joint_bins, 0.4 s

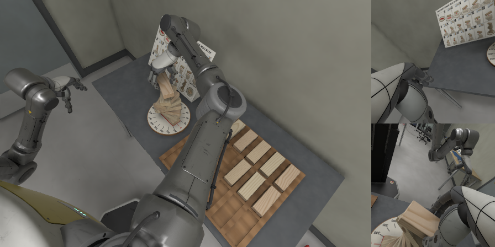R joints 75 21 -55 61 107 -91 -79, 667 14 981, 0 0 -100, -66 75 0, 45, tips 13 19 134, 25 80 136, 7 80 135, -12 47 60. L joints 6 23 -6 140 7 -109 33, 476 337 949, -1 0 -100, -97 -26 1, 104, tips 9 10 133, 25 -112 135, 6 -113 135, -11 -113 131. Torso joints 768. Base. Camera 175 -276 1587, 48 19 -86, 37 -93 1

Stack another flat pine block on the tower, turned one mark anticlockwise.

129 128 123 126 131 131 124 73 127 127 128 128 128 128 128 128 128 128 128 128 128 128 128 128 128 128 128 255 128 128 128 128 128 128 128 128 128 128 128 128 128 128 128 128
